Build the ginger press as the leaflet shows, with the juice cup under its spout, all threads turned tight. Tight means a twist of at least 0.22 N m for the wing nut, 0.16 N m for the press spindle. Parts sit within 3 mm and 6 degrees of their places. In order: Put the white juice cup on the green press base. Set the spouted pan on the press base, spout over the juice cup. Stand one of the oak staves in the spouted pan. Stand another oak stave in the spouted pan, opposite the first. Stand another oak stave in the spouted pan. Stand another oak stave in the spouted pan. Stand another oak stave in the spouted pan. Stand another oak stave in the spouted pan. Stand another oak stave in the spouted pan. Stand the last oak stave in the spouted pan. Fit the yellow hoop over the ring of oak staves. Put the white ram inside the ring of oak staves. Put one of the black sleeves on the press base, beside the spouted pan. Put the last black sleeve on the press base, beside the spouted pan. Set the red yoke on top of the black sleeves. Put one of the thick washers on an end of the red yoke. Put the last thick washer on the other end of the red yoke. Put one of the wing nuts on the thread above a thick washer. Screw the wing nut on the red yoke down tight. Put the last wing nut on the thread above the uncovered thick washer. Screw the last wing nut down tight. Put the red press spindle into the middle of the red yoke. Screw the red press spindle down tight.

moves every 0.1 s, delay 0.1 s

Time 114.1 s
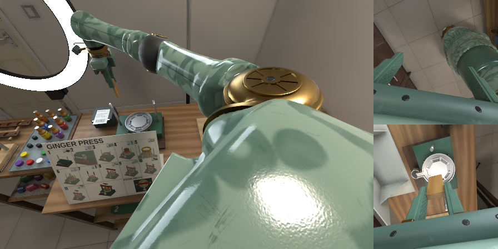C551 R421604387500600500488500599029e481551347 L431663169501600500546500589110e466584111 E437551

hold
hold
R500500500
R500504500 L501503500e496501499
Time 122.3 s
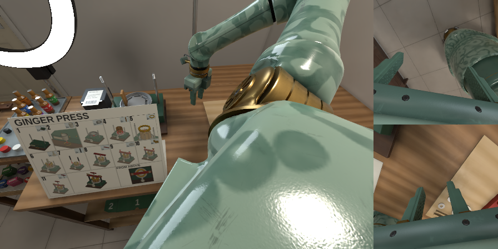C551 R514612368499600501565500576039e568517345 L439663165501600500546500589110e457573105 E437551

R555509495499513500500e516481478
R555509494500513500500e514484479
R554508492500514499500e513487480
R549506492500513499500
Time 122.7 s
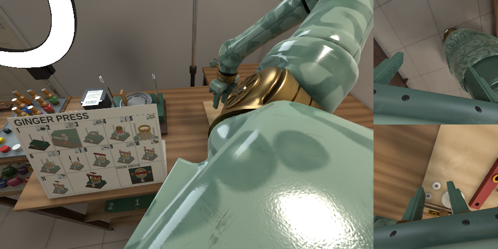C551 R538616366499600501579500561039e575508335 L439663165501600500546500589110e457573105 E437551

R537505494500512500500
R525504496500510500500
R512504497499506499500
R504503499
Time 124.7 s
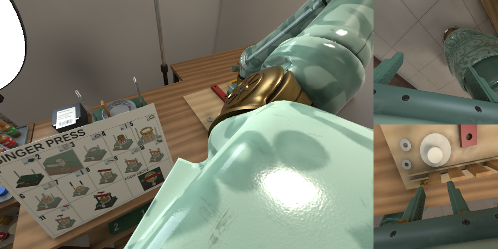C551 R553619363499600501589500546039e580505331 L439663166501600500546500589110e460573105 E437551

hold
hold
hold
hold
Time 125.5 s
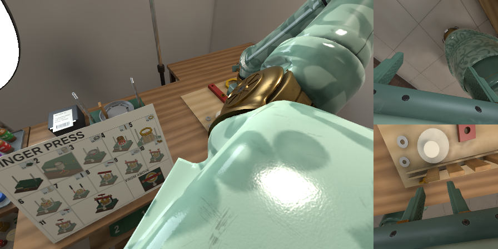C551 R553619363499600501589500546039e579505329 L439663165501600500546500589110e457573105 E437551

hold
R498505500
R496512500
R496517501
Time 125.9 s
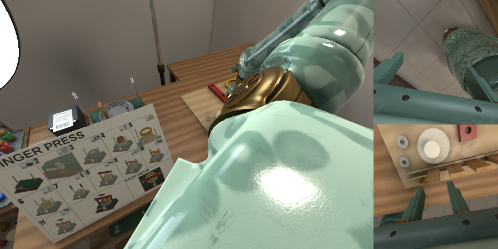C551 R552621363499600501589500546039e579506330 L439663165501600500546500589110e457573105 E437551

R496520501500499499500
R497521500
R499519500
R500514500
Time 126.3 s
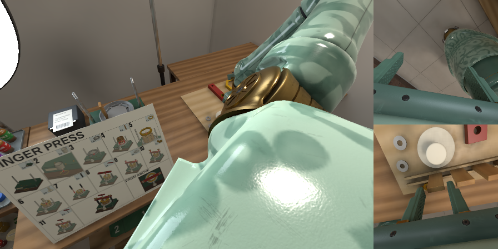C551 R551630363500600500589500546039e576511336 L439663165501600500546500589110e457573105 E437551

R500509500
R500504500
hold
hold
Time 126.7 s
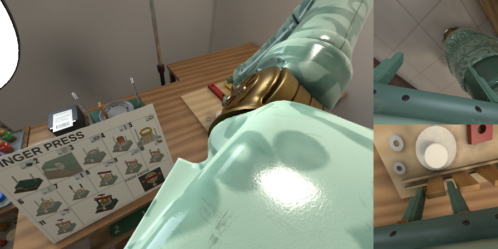C551 R551633363500600501589500546039e575514339 L439663165501600499546500589110e457573105 E437551

R500500500500500500460
hold
hold
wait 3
R500493500
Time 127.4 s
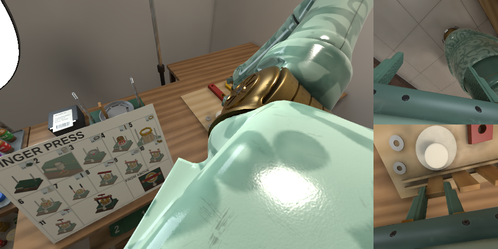C551 R551633363500600501589500546029e575514339 L439663165501600499546500589110e457573105 E437551

R499486500
R494483499500496500500
R485483498499491500500
R471481497499486500500e500496498
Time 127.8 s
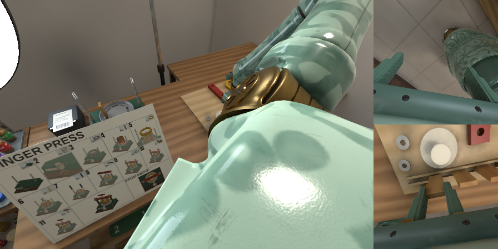C551 R549627363500600501586500550029e576511337 L439663165501600499546500589110e457573105 E437551

R459480494500483500500e497498501
R452479493500481500500e493501506
R449480493500481500500e491506510
R448482493500482500500e490511514
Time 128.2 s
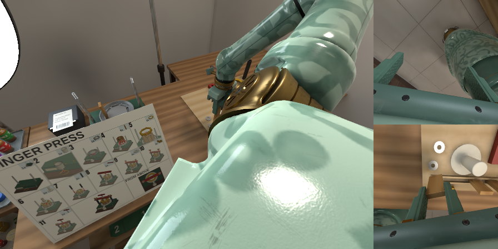C551 R531618361500600500570500571029e574510337 L439663165501600499546500589110e457573105 E437551

R447484493500482500500
R447484495500482501500
R446486495499483501500
R445487496499483500500
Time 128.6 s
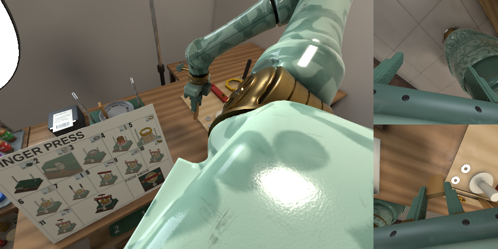C551 R507611359500600500548500588029e569516344 L439663165501600499546500589110e457573105 E437551

R445489498500482500500
R446491500501482501500
R446492502501483500500e460583514
R445493505500483500500e447572508
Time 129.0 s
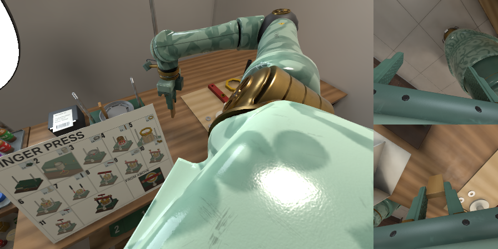C551 R484607358500600499523501597029e558541355 L439663165501600499546500589110e457573105 E437551

R443495507501481500500
R444497509501481500500
R445498512501481500500
R448500516501481501500
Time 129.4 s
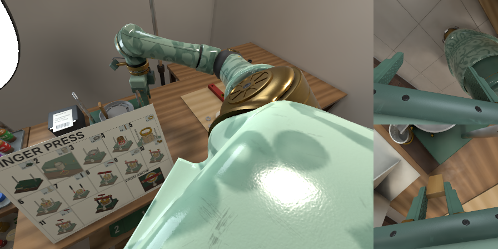C551 R459605361501600499495501600029e533565357 L439663165501600499546500589110e457573105 E437551

R450502520502481501500
R455505523502481501500e446512484
R461507523501482500500e451509481
R474508517501485500500
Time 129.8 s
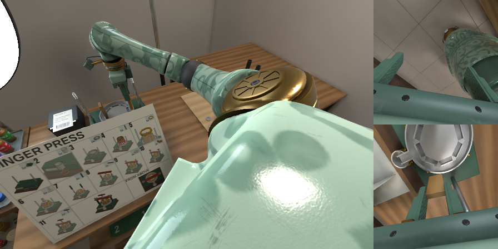C551 R438607370500600498467502594029e508571352 L439663165501600499546500589110e457573105 E437551

R487507512502489500500
R496506507502494501500
R499506503
hold
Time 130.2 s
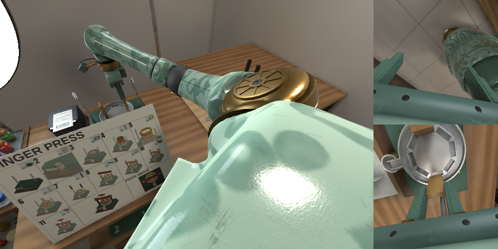C551 R433610374500600500454500589029e497572348 L439663165501600499546500589110e457573105 E437551

R501501501
hold
hold
hold
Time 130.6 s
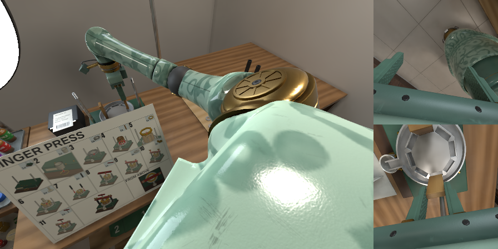C551 R433611374500600500454500589029e498573347 L439663165501600499546500589110e457573105 E437551

R500499500
hold
R499501500
R499504500500499500500
R499505500
R499505500
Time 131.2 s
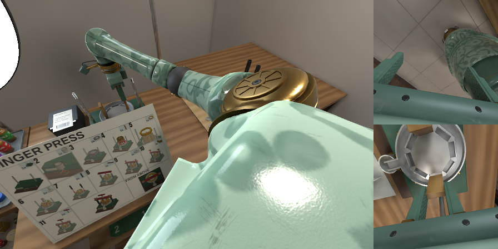C551 R432612374500600500454500589029e497573347 L439663165501600499546500589110e457573105 E437551

R500505500
R500505499
R500505499
R500505500
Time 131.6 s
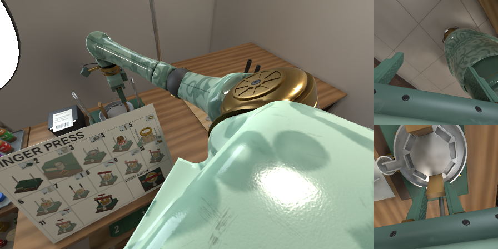C551 R432614374500600500454500589029e497574346 L439663165501600499546500589110e457573105 E437551

R501505500
R501504500
R500502500500500501500
R500500500
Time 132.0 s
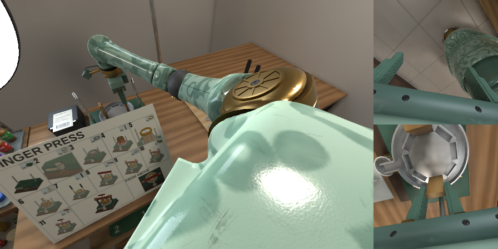C551 R432616374500600500454500589029e497575346 L439663165501600499546500589110e457573105 E437551

hold
hold
R500500500500500500510
hold
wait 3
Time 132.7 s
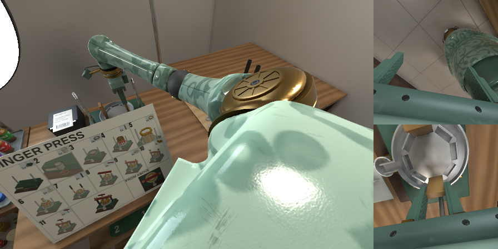C551 R432616374499600500454500589029e497575346 L439663165501600499546500589110e457573105 E437551

hold
R501495500
R501487500
R502482498
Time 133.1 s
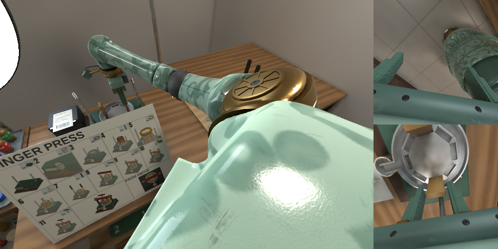C551 R432616374499600500454500589039e498575346 L439663165501600499546500589110e457573105 E437551

R505481496
R514482491
R527484483
R539489479
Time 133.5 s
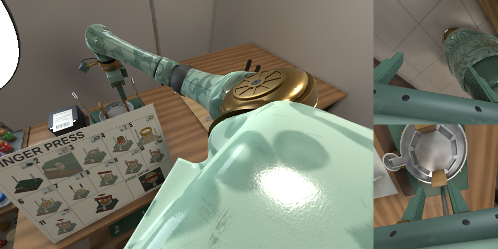C551 R435608372499600500454499589039e501572349 L439663165501600499546500589110e457573105 E437551

R547493480e551495514
R550498484499500499486e553495510
R552503491e555493506
R554508498e557491502
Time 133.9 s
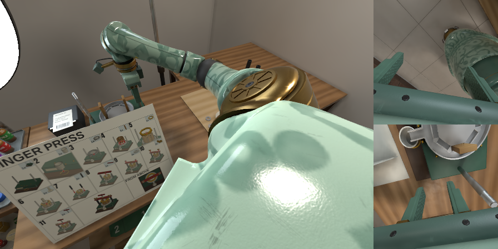C551 R454604364499600501454499589039e523571355 L439663165501600500546500589110e457573105 E437551

R555510504e558486499
R547510505e551483497
R534507505e535479498
R525505504e527474499
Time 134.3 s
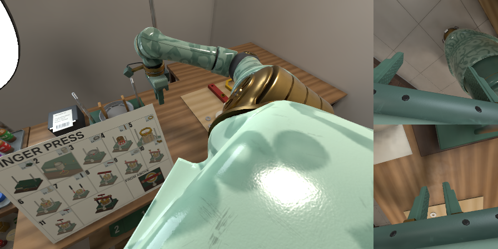C551 R476608364499600500454499589025e547565354 L439663165501600500546500589110e456573105 E437551

R523505503e522462501
R524505503e516430503
R525505503500499500500e503405501
R531505505e498414493
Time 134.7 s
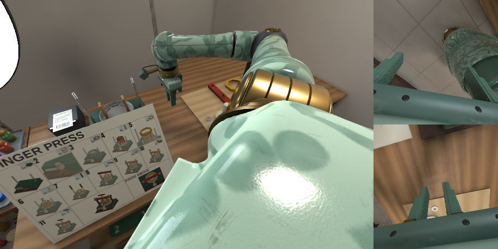C551 R486611366500600500454500589025e557546355 L439663165501600499546500589110e457573105 E437551

R536506506
R544506508
R551508507
R554508505
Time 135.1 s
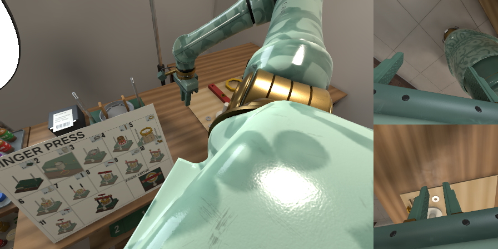C551 R502614368500600500453500588025e560517350 L439663165501600500546500589110e457573105 E437551

R554508503
R554508502
R555507502
R556506502
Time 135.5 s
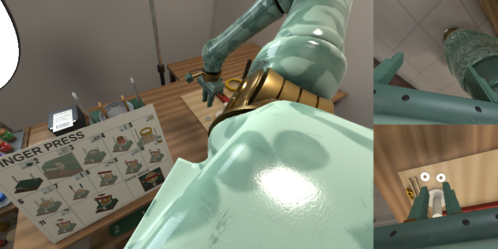C551 R526618370499600500453500588025e566508342 L439663165501600500546500589110e457573105 E437551

R555506500
R554505499500500499500
R552504498
R541504498
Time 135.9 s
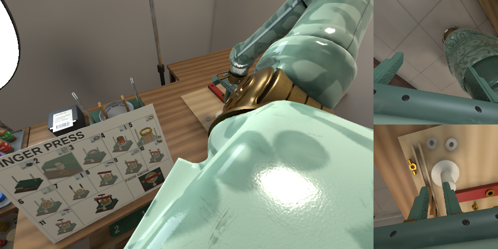C551 R550620370499600500453500589025e574506335 L439663165501600500546500589110e457573105 E437551

R527505498500500499500
R513507499
R504507500
R500505501
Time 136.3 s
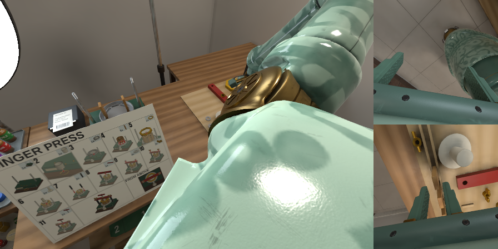C551 R563623369500600500454500589025e578507332 L439663165501600500546500589110e456573105 E437551

hold
hold
hold
R500505499
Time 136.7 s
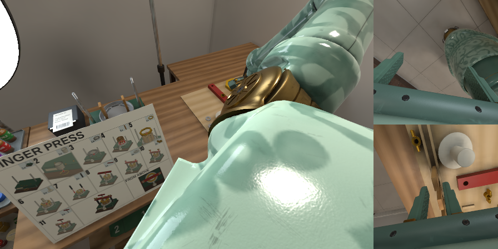C551 R563624370500600500454500589025e578508333 L439663165501600499546500589110e457573105 E437551

R499512499
R499516499500501500500
R500517499
R500513500
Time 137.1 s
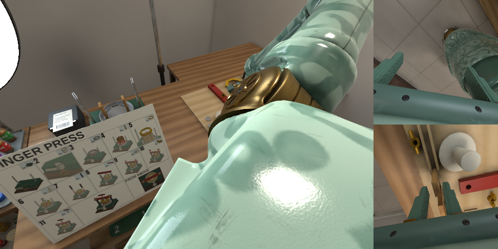C551 R562630369500600500454500589025e577511335 L439663165501600500546500589110e457573105 E437551

R500509500
hold
hold
hold
